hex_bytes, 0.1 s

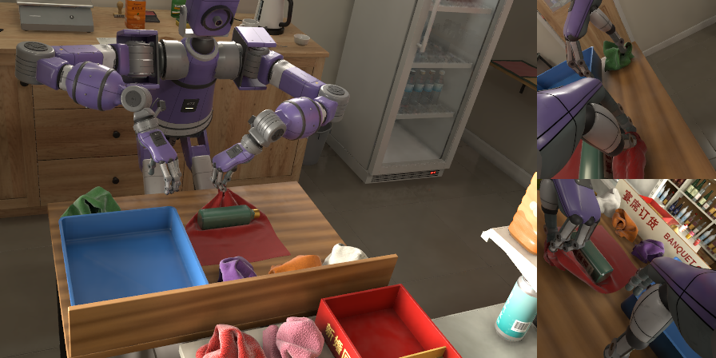R -157 814 1264, 1 100 0, 74 -1 -68, 85, tips 15 -3 124, 21 96 125, 4 97 125, -13 98 122. L -4 847 1336, -7 99 11, 87 1 49, 0, tips 14 -37 124, 20 -51 126, 3 -49 125, -12 -47 122. Base. Camera 927, 8 52 85, 99 -16 0

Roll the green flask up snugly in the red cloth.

8008008008008008001E68008008008008008008008008008008008008438068597FD794831FFF800800800800800800800800800800800800800800800
